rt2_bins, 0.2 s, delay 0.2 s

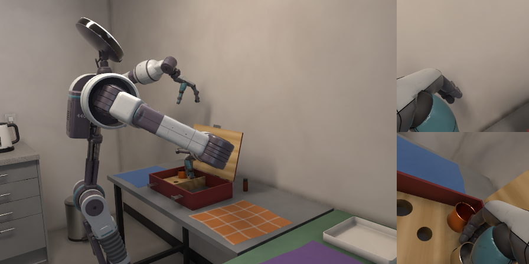R 476 15 898, 1 -2 -100, 32 95 -2, 52, tips 21 21 153, 30 92 155, 6 95 155. L 607 276 1306, 0 0 -100, -99 -12 0, 119, tips 22 14 152, 30 -130 154, 6 -130 154. Base. Camera -338 -1608 1493, 47 87 -18, 88 -48 -3

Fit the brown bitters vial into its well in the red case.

0 128 128 131 128 128 128 141 128 128 128 128 128 128 128 128 128 128 128 128 128 128 128 0 128 128 128 128 128 128 128 128 128 128 128 128
